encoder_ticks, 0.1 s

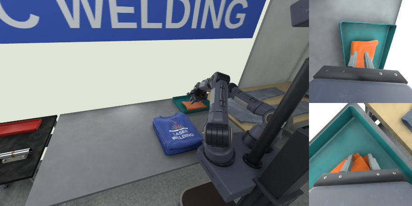R joints -6 89 -37 27 3 47 -137, 765 -232 824, 35 -21 -91, -60 -80 -5, 47. L joints -40 76 -33 61 7 33 -69, 661 -51 910, 42 -3 -90, 90 -6 43, 21. Torso joints 580. Base. Camera -304 653 1614, 80 -28 -54, -31 -95 3
1979,3061,1625,2352,2083,2578,492,47,1596,2911,1671,2738,2122,2428,1262,21,580,0,0,2048

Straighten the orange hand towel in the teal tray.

1989,3065,1632,2340,2085,2583,479,40,1596,2911,1671,2737,2122,2428,1262,21,580,0,0,2048
